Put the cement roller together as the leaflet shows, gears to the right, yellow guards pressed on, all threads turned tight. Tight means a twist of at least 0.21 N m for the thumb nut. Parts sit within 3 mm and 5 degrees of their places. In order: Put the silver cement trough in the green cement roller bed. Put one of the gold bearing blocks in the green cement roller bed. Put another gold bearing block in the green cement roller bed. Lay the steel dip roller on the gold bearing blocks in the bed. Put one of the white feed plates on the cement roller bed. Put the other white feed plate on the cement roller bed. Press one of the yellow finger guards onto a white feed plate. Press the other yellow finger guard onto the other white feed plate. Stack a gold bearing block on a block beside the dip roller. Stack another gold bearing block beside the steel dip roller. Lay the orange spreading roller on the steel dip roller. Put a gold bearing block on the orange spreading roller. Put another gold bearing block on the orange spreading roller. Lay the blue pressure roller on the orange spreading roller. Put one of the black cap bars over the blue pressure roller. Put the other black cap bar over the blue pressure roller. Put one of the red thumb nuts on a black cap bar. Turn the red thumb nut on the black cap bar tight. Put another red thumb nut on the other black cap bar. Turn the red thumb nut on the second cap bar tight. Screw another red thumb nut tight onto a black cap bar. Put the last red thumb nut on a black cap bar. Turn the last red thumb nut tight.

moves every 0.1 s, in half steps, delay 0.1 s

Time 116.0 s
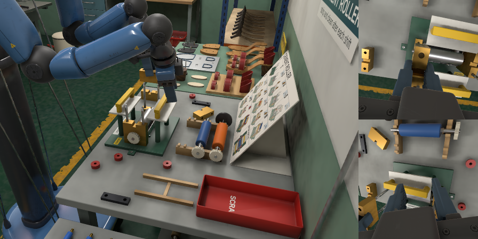C532 R501602449518594530487532406045e416571429 L478606492520598495476500403022e403582530

R555480502498568516500
R555480502498568514500
R555478502498568512500
R555476502497568510500
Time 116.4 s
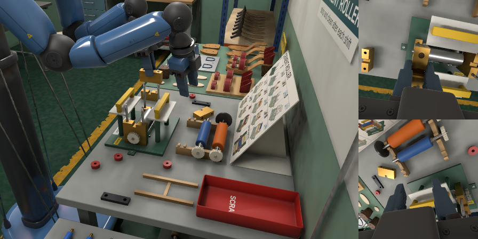C532 R514598449518597519438526426045e429563433 L478606492520598495476500403022e403582530

R553478503499568506500
R553478505499570504500
R555476502499570504500
R555476502498568502500
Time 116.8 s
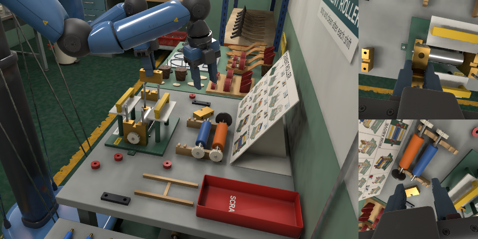C532 R525594450519598508410521461045e436555436 L479606492520598495476500403022e403582530

R551478503500564500500
R545480502500558498500
R535482501500546498500
R523488503500532498500
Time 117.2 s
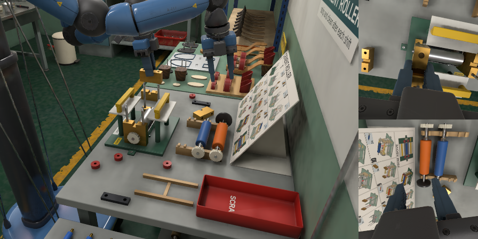C532 R538589451519598497403520513045e448540440 L479606492520598495476500403022e403582530

R510492501500516498500
R502496500
hold
hold
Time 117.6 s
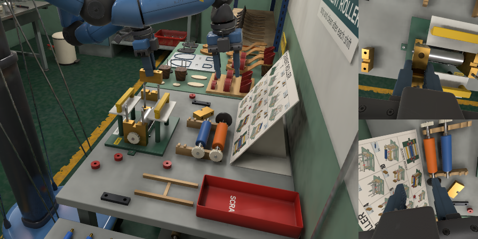C532 R540588451520598495405520523045e450538441 L478606492520598495476500403022e403582530

L500506500
L500514500
L498516500
L498514500
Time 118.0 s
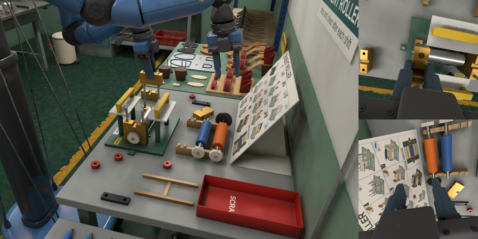C532 R540588451520598495405521523045e450538441 L479609492520598495476500403022e402582530

hold
L498500500
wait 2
L500498500
L498500500
